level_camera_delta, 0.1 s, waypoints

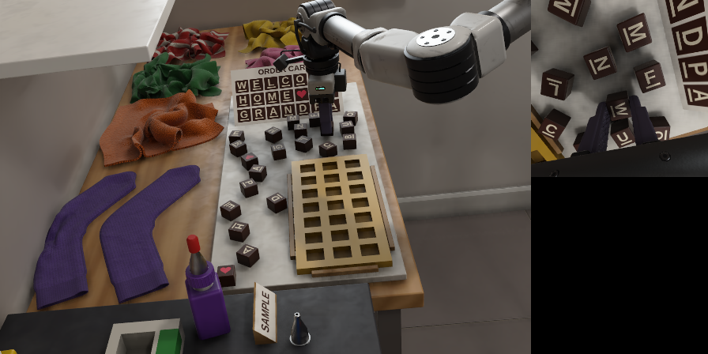R 48 636 1174, 1 100 0, 15 0 99, 25. Camera 671, -7 54 84, 99 12 0

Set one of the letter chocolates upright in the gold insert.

R500492497500499501498
